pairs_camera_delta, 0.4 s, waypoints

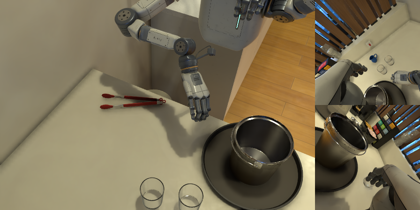R 136 17 1074, -7 79 61, 44 57 -70, 69, tips 15 5 125, 21 89 125, 4 89 125, -12 90 122, -28 92 108. L 236 -274 818, 0 63 77, 47 -68 56, 96, tips 15 12 123, 21 -106 124, 4 -106 125, -13 -107 122, -28 -104 102. Camera 1032, 0 -64 -77

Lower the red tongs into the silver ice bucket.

R: position x=-123 y=-21 z=+76 rotation rx=+3.6 ry=+2.1 rz=+16.1 grip=+1 thumb thumb_x=+0 thumb_y=+0 thumb_z=+0 index index_x=+0 index_y=+0 index_z=+0 middle middle_x=+0 middle_y=+0 middle_z=+0 ring ring_x=+0 ring_y=+0 ring_z=+0 little little_x=+0 little_y=+0 little_z=+0 | L: position x=+0 y=+0 z=+0
